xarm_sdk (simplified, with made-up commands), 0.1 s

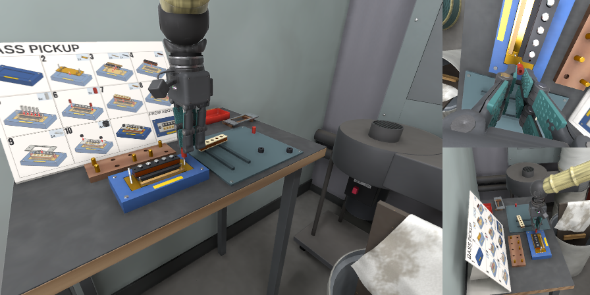R 780 -381 70, 1 -1 -100, 97 -26 1, 11. Camera 455 -71 274, 55 -71 -44, -79 -62 1
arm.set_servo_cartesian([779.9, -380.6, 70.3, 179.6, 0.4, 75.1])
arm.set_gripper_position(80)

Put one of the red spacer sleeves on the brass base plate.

arm.set_servo_cartesian([780.1, -380.9, 64.9, 179.6, 0.4, 75.1])
arm.set_gripper_position(61)
